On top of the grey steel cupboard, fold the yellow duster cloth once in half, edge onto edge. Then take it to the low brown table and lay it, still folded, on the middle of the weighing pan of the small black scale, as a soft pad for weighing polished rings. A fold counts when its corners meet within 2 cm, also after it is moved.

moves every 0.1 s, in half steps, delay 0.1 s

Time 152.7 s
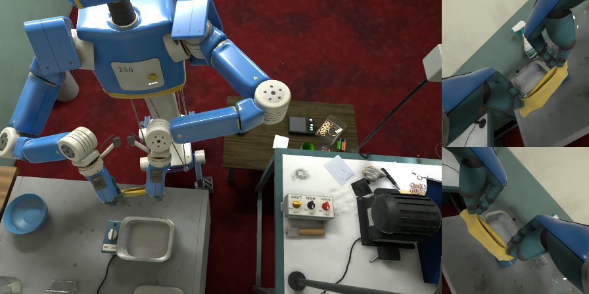C567 R429719305506600501533499406000t516537625i521549625m504546625e345711344 L459719310494600499502501600000t516462625i522449626m504452626e541667360

B474462570
B474460574
B473459577
B473460576
B474462573
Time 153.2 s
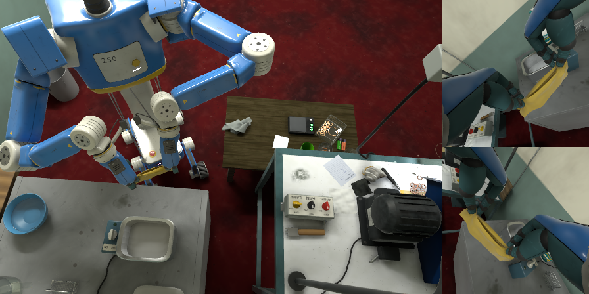C567 R441719318506600503558499418000t516537625i521549625m504546625e349711334 L468719331495600497474501597000t516462625i522449626m504452626e534667401

B475464568
B477467562
B481472553
B484478544
B488483533
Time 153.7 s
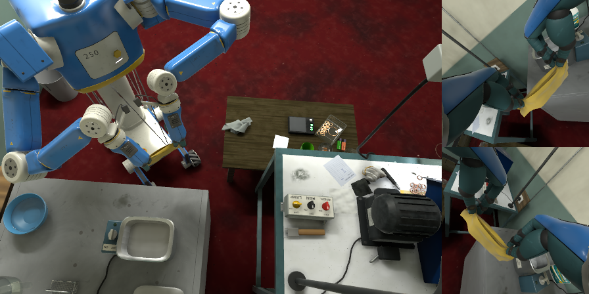C567 R447719332505600504575499434000t515537625i522549625m504546625e356711325 L471719351496600496452501588000t515462625i522449626m504452626e519667436

B492489521
B497496509
B502502507
B506507515
B510512527
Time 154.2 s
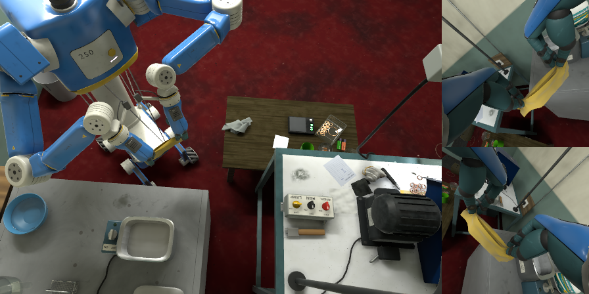C567 R451719336505600504579499439000t515537625i522549625m504546625e360711323 L473719356496600496447501585000t515462625i522449626m504452626e514667446

B514517538
B518521549
B520524558
B522527565
B524530571
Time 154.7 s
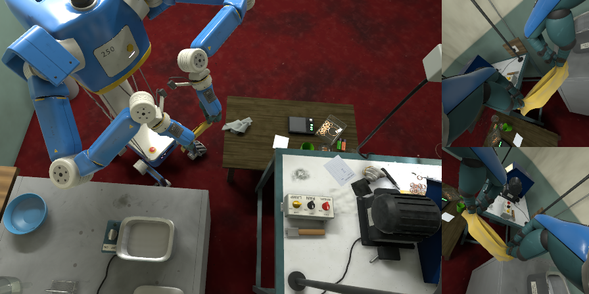C567 R480719349504600505588499452000t515537625i522549625m504546625e393711322 L499719372496600496434501576000t515462625i522449626m504452626e525667468

B525531574
B526533578
B526533578
B526532576
B525531573
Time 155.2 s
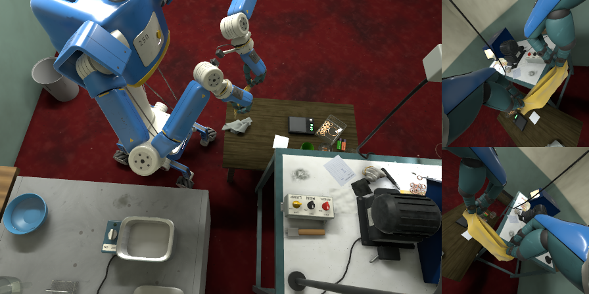C567 R530719388502600506598499481000t515537625i522549625m504546625e449711334 L541719416498600495414501552000t515462625i522449626m504452626e535667511

B523529568
B520525561
B518522553
B515518545
B512514534
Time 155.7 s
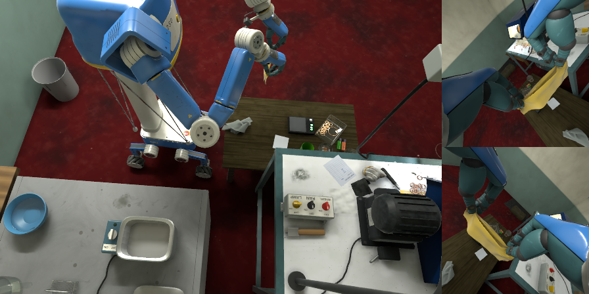C567 R556719424501600506600499503000t515537625i522549625m504546625e494711356 L561719454499600494405501532000t515462625i522449626m504452626e534667549

B508509522
B504505511
hold
hold
hold
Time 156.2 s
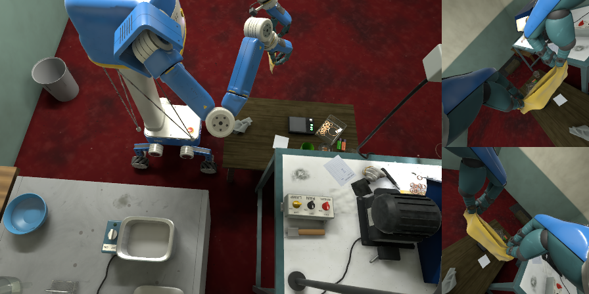C567 R563719438500600506599499510000t515537625i522549625m504546625e506711365 L565719468499600494403501525000t515462625i522449626m504452626e532667560

hold
hold
hold
hold
hold
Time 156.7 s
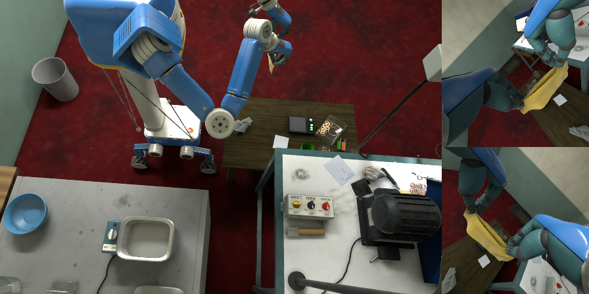C567 R563719437500600506599499510000t515537625i522549625m504546625e506711365 L565719467500600494403501525000t515462625i522449626m504452626e532667560

hold
hold
R498498500 L498498500
R498504500e500506500 L498504500e500508500
R498514500e500516500 L498514500e500518500
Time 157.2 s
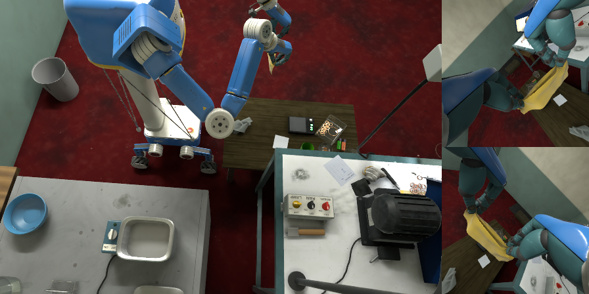C567 R563719437500600506599499510000t515537625i522549625m504546625e506711365 L565719467500600494403501525000t515462625i522449626m504452626e532667560

R498524500e500526502 L498524500e500526500
R498532500e500534502 L498532500e500534500
R498540500e500540500 L498540500e500542500
R498546500e498546498 L498546500e500548500
R498548500e496548501 L498548500e500550500
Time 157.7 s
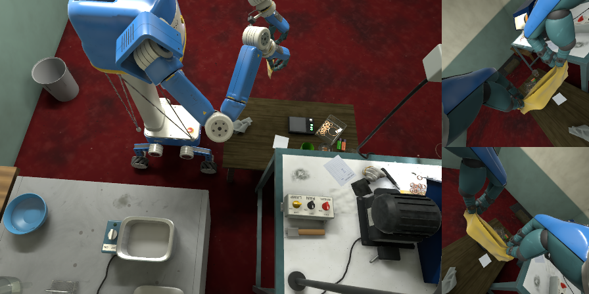C567 R563727437500600506599499510000t515537625i522549625m504546625e506718365 L565727467500600494403501525000t515462625i522449626m504452626e532675560

R498540500e498542500 L498540500e500542500
R496536501e500538500 L498536500e500540500
R496536501e500538500 L498536500e500540500
R498536500e500540502 L498536500e500540500
R500534500e502538502 L498534500e500538500
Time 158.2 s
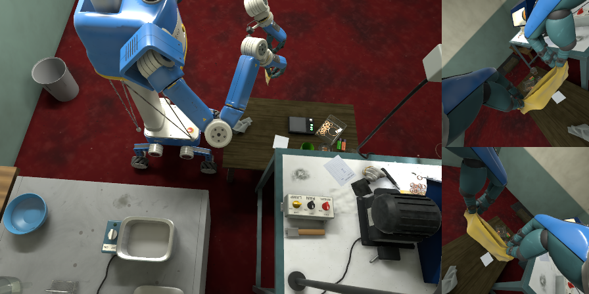C567 R563740437500600506599499510000t515537625i522549625m504546625e505730365 L565740467500600494403501525000t515462625i522449626m504452626e532686560

R498536500e502540500 L498536502e500540500
R498540500e500542500 L498540502e500544500
R498538500e500542500 L496538501e500542500
R498536500e502540502 L496536501e500540500
R498536500e502540502 L498536500e500542500
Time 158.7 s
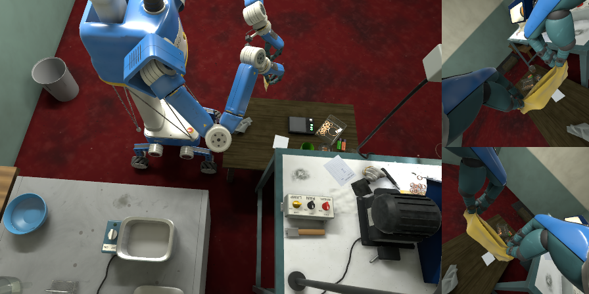C567 R563751437500600506599499510000t515537625i522549625m504546625e505741365 L565751467500600494403501525000t515462625i522449626m504452626e532697560

R498538500e500542500 L498540500e500544500
R498538500e500542500 L498538500e500542500
R498538500e500542500 L498538500e500542500
R498536500e500540500 L498536500e500540500
R498536500e500538500 L498536500e500540500
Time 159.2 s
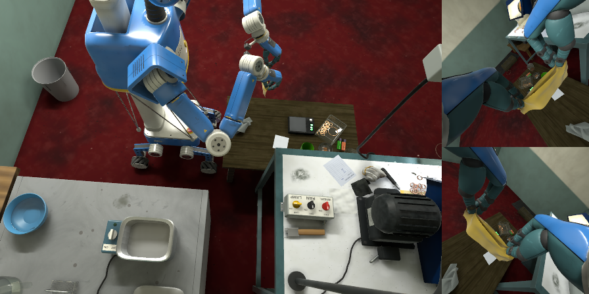C567 R563762437500600506599499510000t515537625i522549625m504546625e506752365 L565762467500600494403501525000t515462625i522449626m504452626e532709560

R498538500e500540500 L498538500e500540500
R498538500e500540500 L498538502e500542500
R498536500e500540500 L498536502e500542500
R498534500e500538500 L498534500e500540500
R496534501e502538502 L498534500e500538500
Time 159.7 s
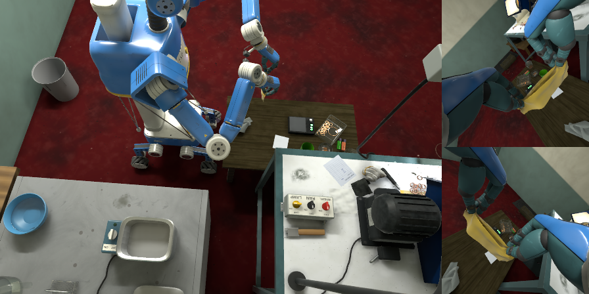C567 R563773437500600506599499510000t515537625i522549625m504546625e505763365 L565773467500600494403501525000t515462625i522449626m504452626e532719560

R498530500e504538501 L498530500e500536500
R498518500e507528503 L498520500e500528500
R498508500e504514501 L498508500
hold
hold
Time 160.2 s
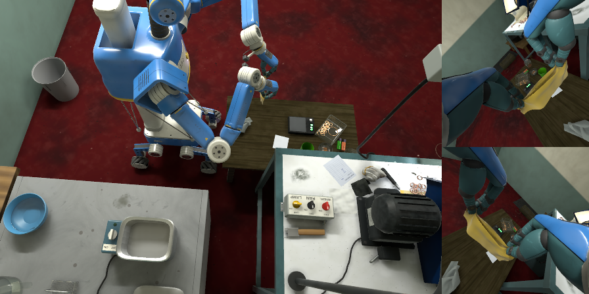C567 R563779437500600506599499510000t515537625i522549625m504546625e506771365 L565779467500600494403501525000t515462625i522449626m504452626e532727560

hold
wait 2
R498500500 L498500500
R498506500e500510500 L498506500e500508500
R498516500e500520502 L498516500e500520500
R498526500e500530502 L500526502e500530500
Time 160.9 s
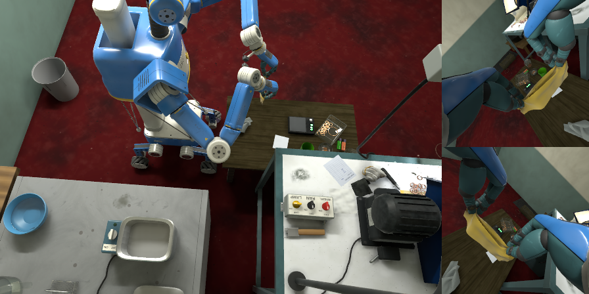C567 R563779437501600506599499510000t515537625i522549625m504546625e506771365 L565779467500600494403501525000t515462625i522449626m504452626e532728560

R500534500e500538500 L500536502e500538500
R498544500e498544500 L498544500e500546500
R498552500e496548499 L498550500e500550500
R498548500e496546499 L498548500e500548500
R498542500e498544500 L498542500e500544500
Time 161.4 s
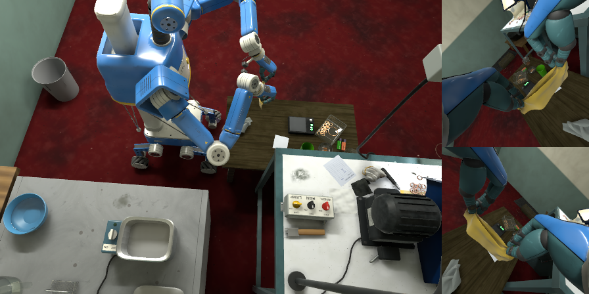C567 R563790437501600506599499510000t515537625i522549625m504546625e506782365 L565790467500600494403501525000t515462625i522449626m504452626e532738560

R498538500e500540500 L498538500e500542500
R498538500e500542500 L498538500e500542500
R498536500e502540502 L498538500e500542500
R498538500e500542502 L498538500e500542500
R498538500e500540500 L498536502e500540500
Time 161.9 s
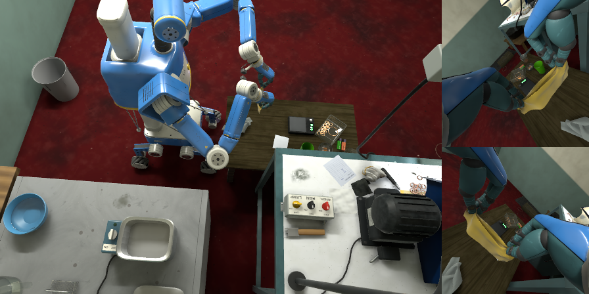C567 R563802437500600506599499510000t515537625i522549625m504546625e506793365 L565802467500600494403501525000t515462625i522449626m504452626e532750560

R498536500e502540500 L498536500e500540500
R498540500e500544500 L498542500e500544500
R500540500e500544500 L498540500e500544500
R500540500e500542500 L498538500e500544500
R498538500e500542500 L498538500e500544500
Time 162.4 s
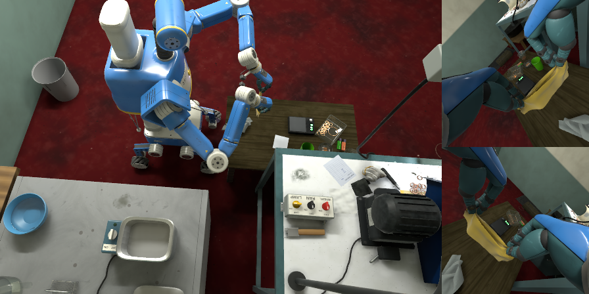C567 R563814437500600506599499510000t515537625i522549625m504546625e506805365 L565813467500600494403501525000t515462625i522449626m504452626e532761560

R498540500e500542500 L498542500e500544500
R498538500e500542500 L500540500e500542500
R498536500e500540500 L500536500e500540500
R498538500e500540500 L498536500e500540500
R498538500e500542500 L498538502e500542500
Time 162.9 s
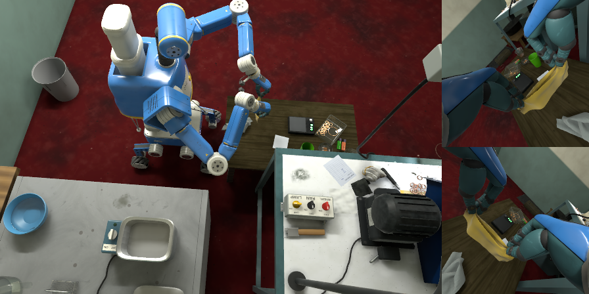C567 R563825437500600506599499510000t515537625i522549625m504546625e506816365 L565825467500600494403501525000t515462625i522449626m504452626e532772560

R498538500e500542502 L498538502e500542500
R498536500e500540502 L498536500e500542500
R500534500e502538500 L498534500e500540500
R500530500e504536501 L500530500e500536500
R498520500e504530501 L500522500e500528500
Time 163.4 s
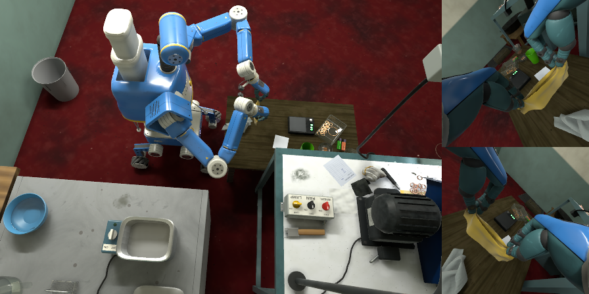C567 R563835437500600506599499510000t515537625i522549625m504546625e506826365 L565835467500600494403501525000t515462625i522449626m504452626e532783560

R498510500e502516502 L498510500e500516500
hold
hold
hold
hold
hold
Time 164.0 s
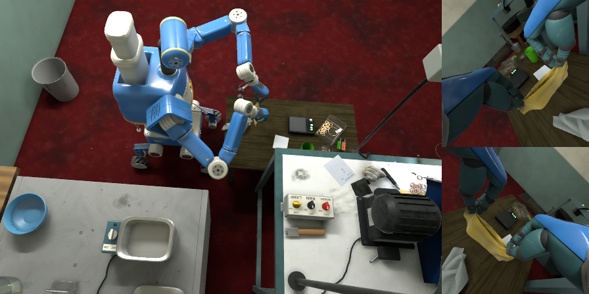C567 R563839437500600506599499510000t515537625i522549625m504546625e506830365 L565838467500600494403501525000t515462625i522449626m504452626e532787560

R510506500 L511506502
R523516502500500498500 L525516504500500498500
R541528505499500496500 L541530505499500496500
R556538505499500494500 L554538505499500494500
R566546506499500492500 L566546506499500492500
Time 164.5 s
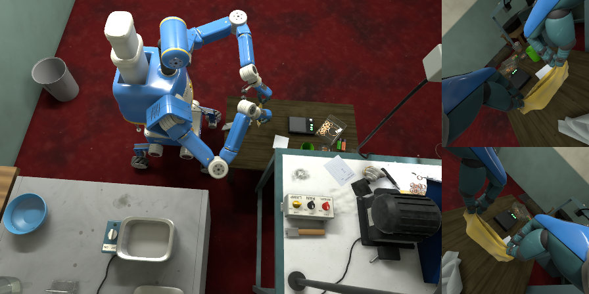C567 R570843438502600506599497510000t515537625i522549625m504546625e507831366 L572843468501600494403503525000t515462625i522449626m504452626e532789560

R572552507501500492500 L574552506499500492500
R578556508501500492500 L578556508499500492500e506530487
R578556508499500492500 L579556510499500492500
R576554508499500492500 L576552508499500492500
R576550508500500490500 L574552508499500492500
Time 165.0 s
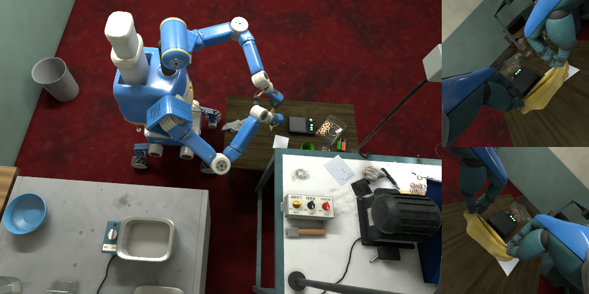C567 R590858439508600505599492510000t515537625i522549625m504546625e509836372 L592858470507600493403509525000t515462625i522449626m504452626e534798557

R570548507501500492500 L568548507499500492500
R560540507501502492500e515500530 L560542507499500492500
R543528505e512498524 L543528505
R529516501499500496500 L527516504499500496500
R514508500 L512508502
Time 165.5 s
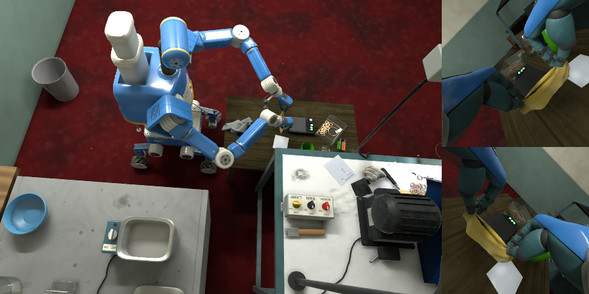C567 R606869441513599505599486510000t515537625i522549625m504546625e513837380 L608869471512599493404514525000t515462625i522449626m504452626e535806551

hold
L500496500
hold
hold
hold
